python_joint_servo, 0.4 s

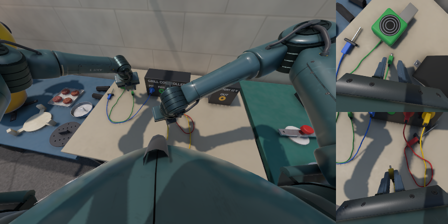R joints 99 20 -112 122 -120 71 -82, 394 -16 84, 41 10 -91, 22 -98 -1, 13. L joints 96 22 -121 71 -99 54 -111, 640 173 53, 40 9 -91, 22 -97 1, 30. Torso joints 417. Base. Head -4 52. Camera 105 -5 488, 62 -5 -79, -7 -100 0
right.servo_j([1.722, 0.342, -1.957, 2.135, -2.095, 1.235, -1.423])
right.gripper.move(0.013)
left.servo_j([1.678, 0.385, -2.114, 1.233, -1.727, 0.934, -1.930])
left.gripper.move(0.030)
torso.move(0.417)
base.move(0.000, 0.000, 0.000)
head.move(-0.074, 0.904)

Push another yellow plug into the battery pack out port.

right.servo_j([1.781, 0.657, -2.053, 2.218, -2.123, 1.172, -1.513])
right.gripper.move(0.000)
left.servo_j([1.669, 0.374, -2.121, 1.216, -1.737, 0.941, -1.892])
torso.move(0.416)
